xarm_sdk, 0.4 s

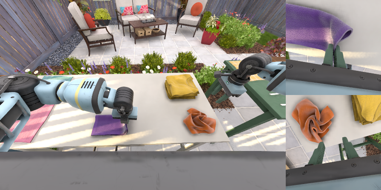R 483 -403 940, 1 9 -100, 100 -5 1, 47. L 379 90 859, 1 10 -100, -1 -100 -10, 5. Base. Head 0 52. Camera 162 0 1361, 62 0 -78, 0 -100 0
right.set_servo_cartesian([482.8, -403.3, 939.6, 179.6, -4.9, 87.2])
right.set_gripper_position(362)
left.set_servo_cartesian([379.1, 90.4, 858.7, -174.4, -0.4, -0.9])
left.set_gripper_position(40)
base.move(0.0, 0.0, 0.0)
head.move(-0.1, 51.5)

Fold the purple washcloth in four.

right.set_servo_cartesian([482.7, -403.2, 939.7, 179.6, -4.9, 87.2])
left.set_servo_cartesian([378.2, 120.3, 889.3, -178.2, 0.0, -0.9])
left.set_gripper_position(36)
head.move(0.1, 51.5)
